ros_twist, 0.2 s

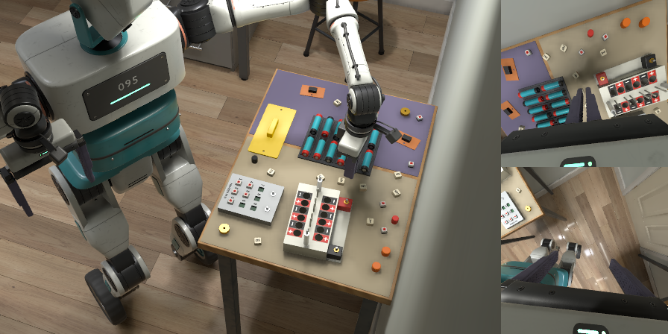R 259 -240 293, 0 0 -100, 0 -100 0, 128. L 473 390 82, -1 -1 -100, 44 -90 0, 8. Base. Camera 1114 -363 1384, -49 35 -80, 59 80 -2

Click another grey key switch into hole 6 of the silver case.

right_twist: {linear: {x: 0.000, y: 0.000, z: 0.000}, angular: {x: 0.00, y: 0.00, z: 0.00}}
right_gripper: {position: 0.128}
left_twist: {linear: {x: 0.201, y: 0.105, z: -0.036}, angular: {x: -0.02, y: 0.00, z: 1.17}}
left_gripper: {position: 0.009}
cmd_vel: {linear: {x: 0.000, y: 0.000}, angular: {z: 0.00}}
